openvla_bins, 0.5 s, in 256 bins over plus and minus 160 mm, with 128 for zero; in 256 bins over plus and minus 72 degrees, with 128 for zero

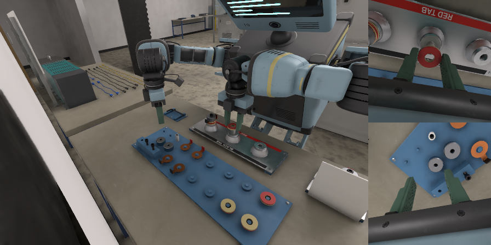R -89 -22 685, 7 83 55, 22 53 -82, 48. L 180 8 674, 8 84 54, 68 35 -64, 37. Base. Camera 1347, -7 -84 -54

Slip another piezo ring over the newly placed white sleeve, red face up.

128 128 128 128 128 128 112 132 131 134 128 128 128 73 128 128 128
